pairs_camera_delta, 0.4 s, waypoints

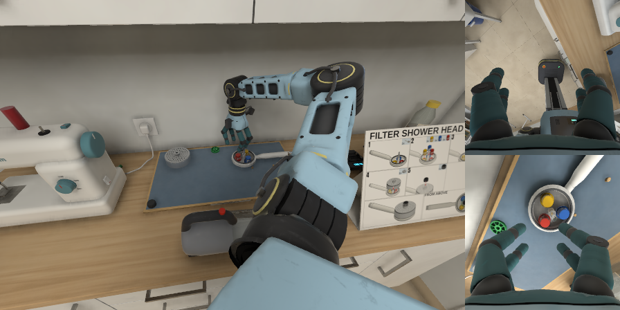R 16 -47 726, 0 77 64, 71 45 -55, 48, tips 19 -32 131, 19 32 131, -19 32 131, -19 -32 131. L -484 88 54, 0 77 64, 44 -58 69, 112, tips 19 66 131, 19 -66 131, -19 -66 131, -19 66 131. Base. Head -64 40. Camera 533, 0 -77 -64

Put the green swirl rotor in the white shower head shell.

R: position x=-30 y=-5 z=+17 rotation rx=+0.2 ry=+31.4 rz=+26.2 grip=-1 thumb thumb_x=+0 thumb_y=+0 thumb_z=+0 index index_x=+0 index_y=+0 index_z=+0 middle middle_x=+0 middle_y=+0 middle_z=+0 ring ring_x=+0 ring_y=+0 ring_z=+0 | L: position x=+0 y=+0 z=+0 rotation rx=+0.1 ry=+0.0 rz=+0.0 | base forward=+0 left=+0 turn_left=+0.0 | head pan=+0.1 tilt=+0.0
